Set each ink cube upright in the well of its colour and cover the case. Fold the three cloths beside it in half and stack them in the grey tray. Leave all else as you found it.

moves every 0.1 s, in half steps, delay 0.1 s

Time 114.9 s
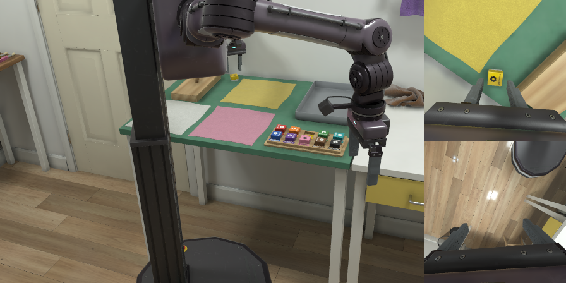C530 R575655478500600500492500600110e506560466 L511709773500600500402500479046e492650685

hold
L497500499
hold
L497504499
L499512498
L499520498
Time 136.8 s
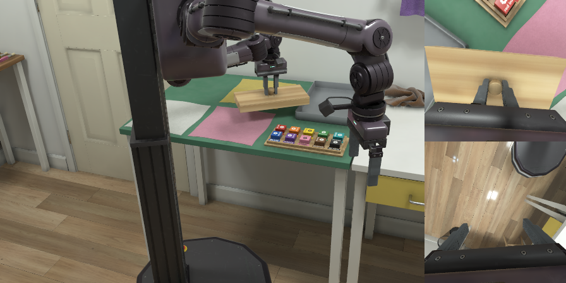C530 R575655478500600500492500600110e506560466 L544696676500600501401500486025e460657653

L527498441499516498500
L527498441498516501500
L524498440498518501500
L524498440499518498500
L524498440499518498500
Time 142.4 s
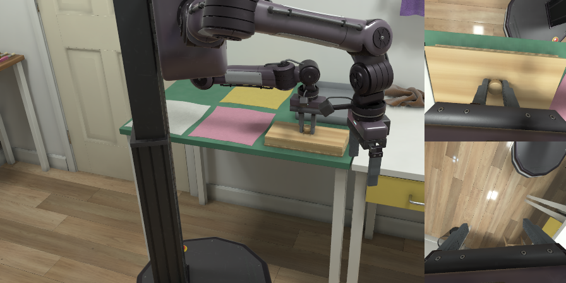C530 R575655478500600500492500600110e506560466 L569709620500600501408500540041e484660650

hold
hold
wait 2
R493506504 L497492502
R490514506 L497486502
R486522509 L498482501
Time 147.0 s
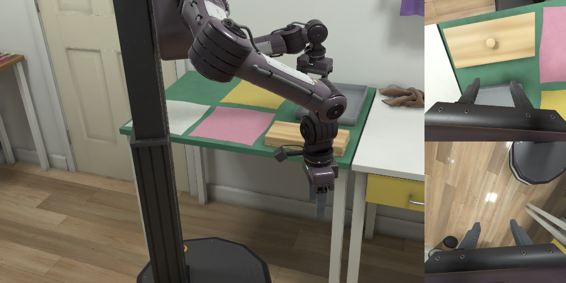C530 R553689490500600500492501600060e500575460 L577682638500600499421500561060e489646650

B501501503
B502502512
B504504523
B506506534
B509508544
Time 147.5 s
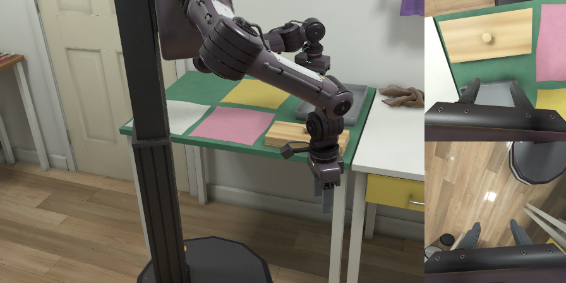C530 R560689497501600500486500599060e510576464 L575681647500600500417500556060e486646652

B510509553
B511511560
B512512566
B513513572
B513513576
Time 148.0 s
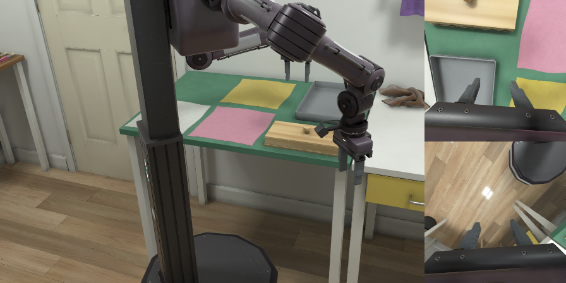C530 R585689529501600500463500593060e544575485 L564681677500600500406500535060e476646662

B514514577
B514514577
B514514576
B513513574
B513513570
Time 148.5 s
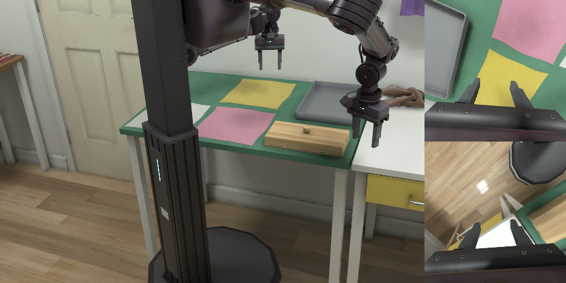C530 R603689569501600500440501580060e572575512 L543681707500600499400500509060e464646668

B512512564
B510510556
B509508548
B507507539
B505505529
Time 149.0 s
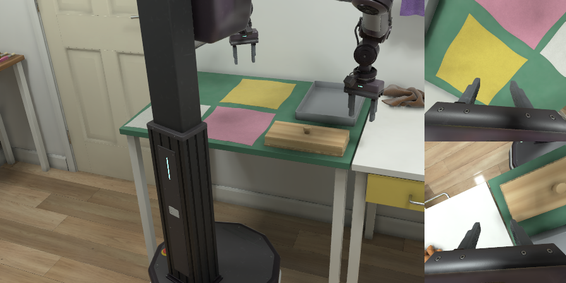C530 R609689606501600500424501565060e592575545 L520681727501600500401500487060e452646672

B503503519
B502501508
hold
hold
hold
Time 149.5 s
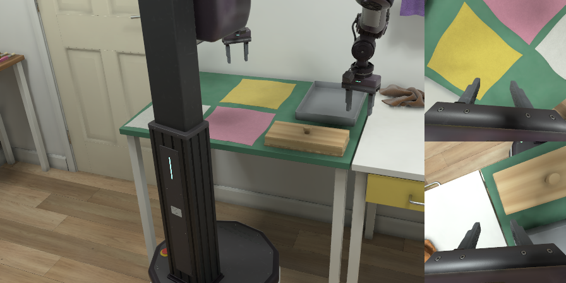C530 R609689613501600500421501561060e597575554 L515681730500600500402500482060e448646672

hold
hold
R490498506 L499500503
R485498514500498500500 L502502503500502500500
R481500519 L504504502500504500500
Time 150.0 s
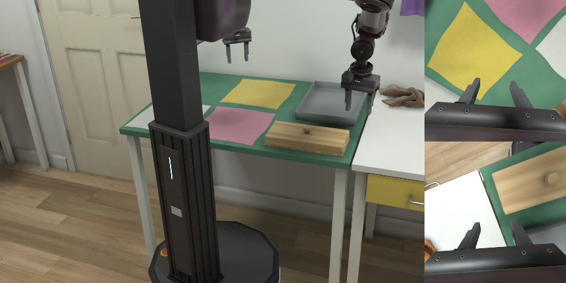C530 R608689614501600500421500561060e596576554 L515682731500600500402500482060e448646672

R477502524 L507504503500506500500
R470502531500498500500 L509504506500506500500
R462502538500496500500 L511506510500506500500
R456502547 L512508511500508500500
R451502557500496500500e492574536 L516510514500510500500
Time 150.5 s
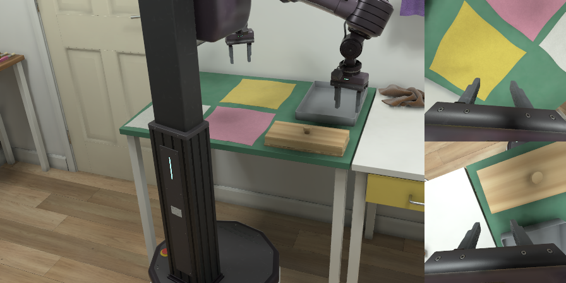C530 R600690624500600500419500559060e592596555 L519683733500600500401500489060e452645674

R445504563500494500500e503562550 L517512515500512500500
R441504568500494500500e512548561 L520512516501512497500
R439504569500496500500e516540570 L520512516501512497500
R441504568500496500500e516534575 L520510516500510500500
R441504568500496500500e517528579 L517510515500510500500
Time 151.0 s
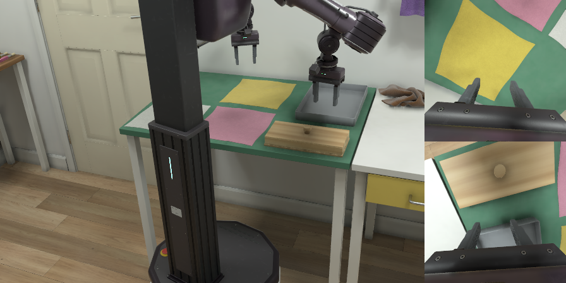C530 R584691643500600500416500555060e595609572 L525687737500600499400500500060e458644678

R441504568500494500500e515520585 L520510516502512499500
R441504568500494500500e513514589 L518512514500512500500
R440504566500496500500e512508594 L518512514500512500500
R439504569500496500500e510502598 L520512516502512499500
R439504569500494500500e503496599 L520510516502512499500
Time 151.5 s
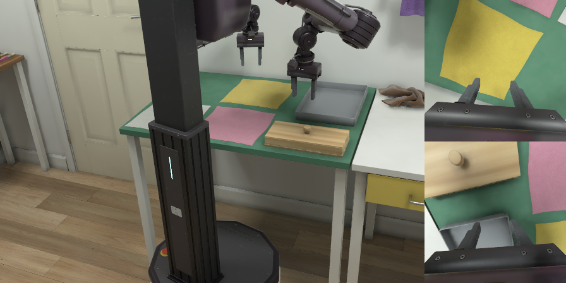C530 R570693660500600500414500551060e598612591 L530690742500600500401500510060e462643681

R438504567500494500500e498488603 L520510516500512500500
R440506566500496500500e494480603 L518512514500510500500
R441506568501496502500e488474605 L518510514500510500500
R441504568501494502500e479470603 L520510516499512498500
R442504565500494500500e468478596 L521512515499512498500
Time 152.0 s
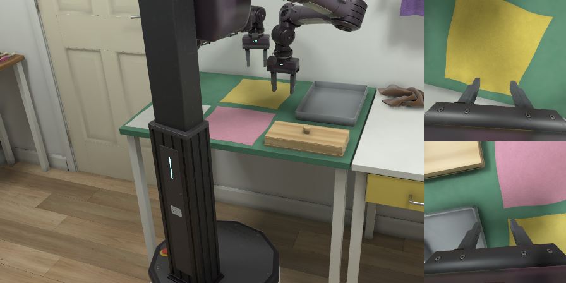C530 R552695681500600500411500546060e595606625 L536694747500600499402500522060e469639686

R442508565500494500500e455498583 L520514513502512499500
R443518564e448512571 L517522513502510499500
R446528560500496500500e442514562 L517530513500510500500
R450536555502496499500 L517536513500510500500
R454540550502496499500 L516540511502510499500
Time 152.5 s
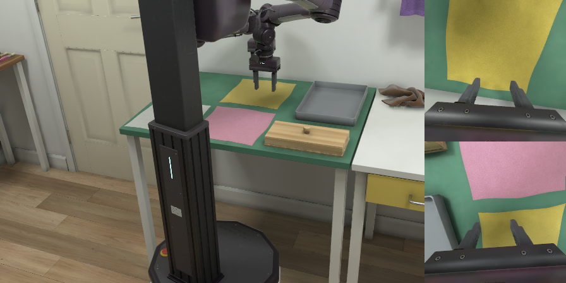C530 R537702698500600499409501542060e580608644 L542702751500600499405500532060e474635691

R460538546501496502500 L513538509502508499500
R464532541501496502500 L511532507500506500500
R469526534 L511526507500506500500
R475520528502498499500 L510520505502506499500
R483516518 L506514501
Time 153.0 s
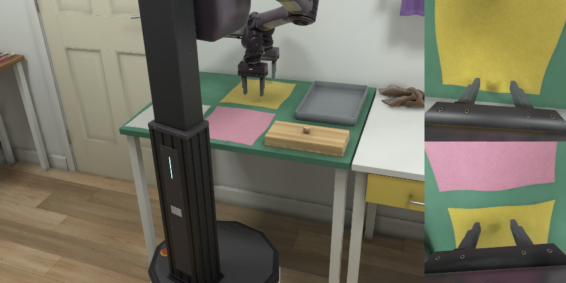C530 R528710709500600500408500540060e565611653 L546711754500600500408500538060e480631696

R488510510 L502508499500502500500
R495504503 L502502499
hold
R501498497 L498498497
hold
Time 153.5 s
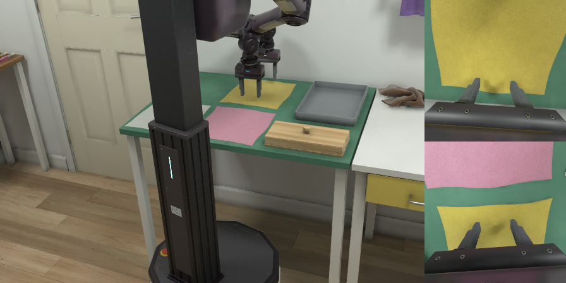C530 R526712711500600500408500539060e562612654 L546712754500600500408500539060e481629697

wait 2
R501500497
R502500496 L500498496
hold
L500496496
hold
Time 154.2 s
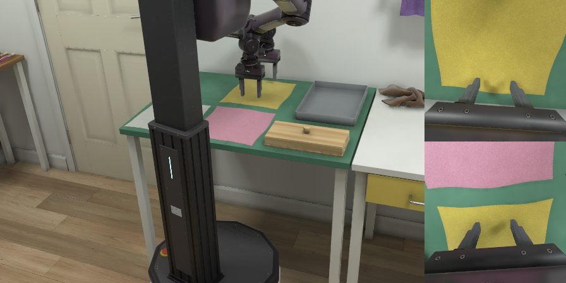C530 R526712711500600500408500540060e562612654 L546713754500600500408500539060e481629697

hold
R502506499 L498506497
R502516499500498500500 L498516497
R501520497 L501518497
R501520497 L501516497
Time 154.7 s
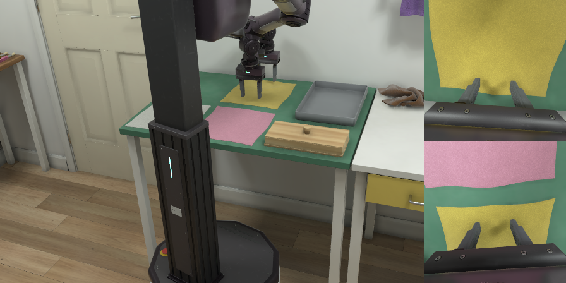C530 R527715711500600500408500539060e561613654 L546715754500600500408500539060e482628698

R501520497501500502500 L500516496502500499500
R500518496 L500516496
R501510497 L500508496
L500506496
hold
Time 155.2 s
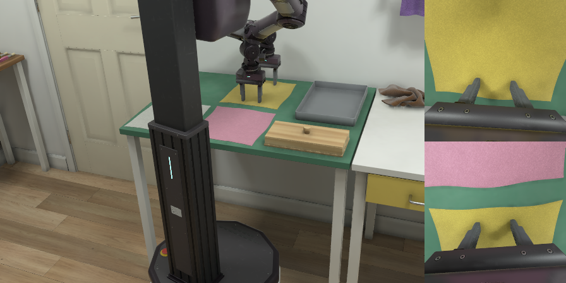C530 R527718711500600500408500539060e559614654 L547718754500600501408500539060e484626699

hold
R501508497500500500494 L500506496500500500494
hold
hold
hold
hold
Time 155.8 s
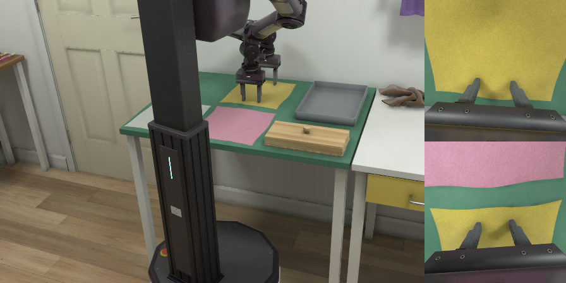C530 R527718711500600500408500539055e559614654 L547718754500600500408500539055e484626700

hold
R502508496500500500493 L498506497500500500493
hold
R502508496500500500492 L495506496500500500493
hold
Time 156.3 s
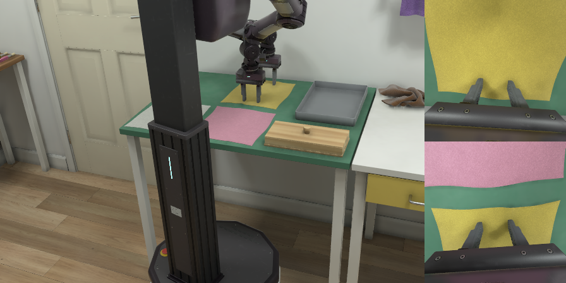C530 R527718711500600500408500539045e559614654 L547718754500600500408500539044e484625700

R501508497500500500492 L495506496500500500492
hold
R500508496500500500492 L495506496500500500493
hold
R501508494500500500492 L495506496500500500493
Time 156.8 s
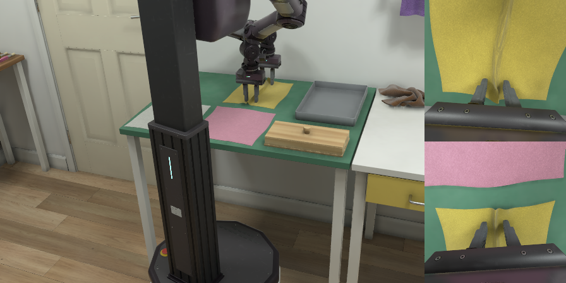C530 R527718711500600500408500538032e559614654 L547718754500600501408500539031e484626700

hold
R502508496498502501493 L497506495498500501493
hold
R500508496500500500492 L497506495500500500492
hold
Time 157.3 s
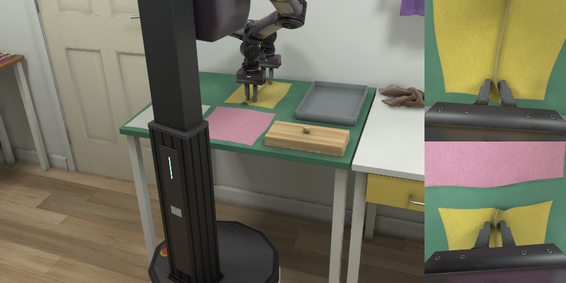C530 R527718711500600500408500539015e559614654 L547718754500600500408500539014e485625700

R500508496500500500493 L493506497500500500493
R500508496500500500493 L495506496500500500493
L493506497
hold
hold
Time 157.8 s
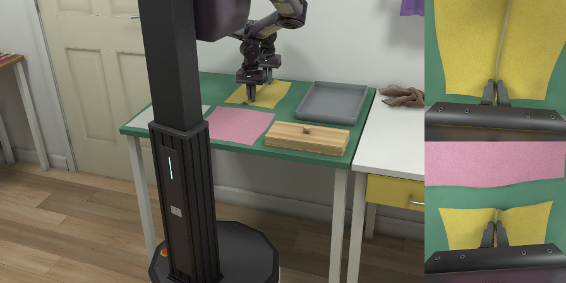C530 R527718711500600500408500539005e559614654 L547718754501600501408500540007e484626699

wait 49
R500498496 L493498497
R500488496 L493488497
R499476498500500500495 L493476497
R499466498 L496464498
R500458496 L495458496500500500495
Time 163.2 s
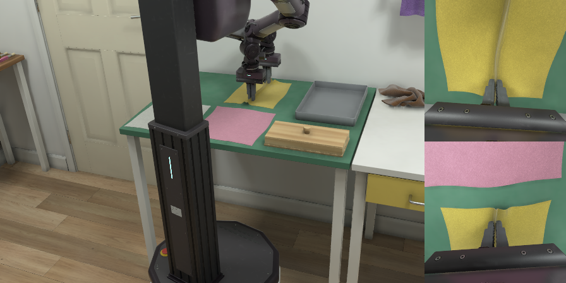C530 R527716711500600500408500538004e561613654 L547716754500600500408500539003e482629698

R500456496 L498454497
R499456498 L498454497
R501456497498502501500 L499456498
R500456496 L497456499
R499454498 L496454498498500501500
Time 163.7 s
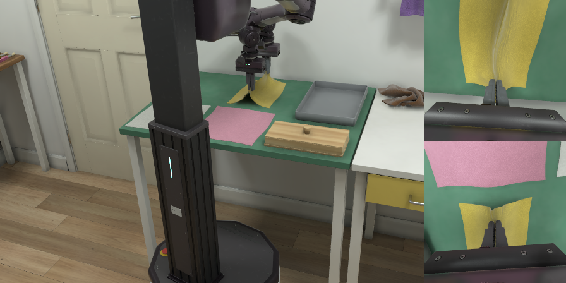C530 R527703711500600500408500539002e567609654 L546703754500600500408500539002e478632695

R499454498 L498456497
R500456496e514472510 L499456498
R500456496e516462514 L499454498
R499454498e513460513 L498454497
R499454498e510456515 L498454497
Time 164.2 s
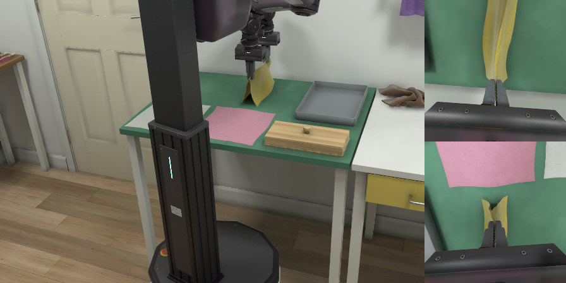C530 R527691711500600500408500539002e571601656 L546691754500600500408500539002e477633694

R500456496e510458512 L499456498
R501458497e509460511 L499458498
R501462497e507458512 L499462498500498500500
R499472498e504468510 L499472498
R498484497e500480507 L499482498
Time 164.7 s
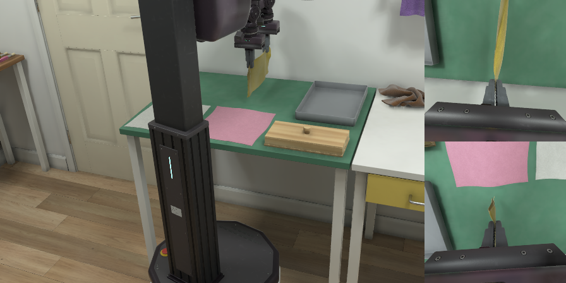C530 R527680711500600500408500539002e574590659 L546680754500600500408500539002e478633694

hold
R499498498 L499496498
R499498498
hold
hold
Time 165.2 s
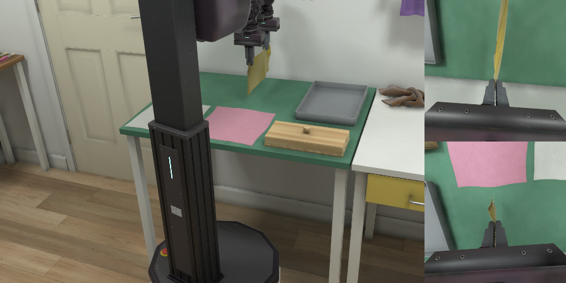C530 R527678711500600499408500539002e574589659 L546678754500600499408500539002e478633694

hold
L501500497
hold
hold
hold
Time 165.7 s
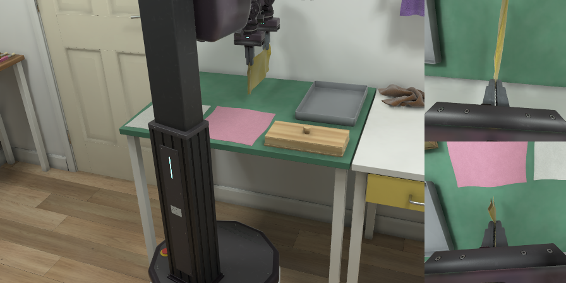C530 R527678711500600499408500539002e574589659 L546678754500600499408500539002e478633694

hold
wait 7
B500499498
B502493489
B506483473
L506498494501500502500 B509472456
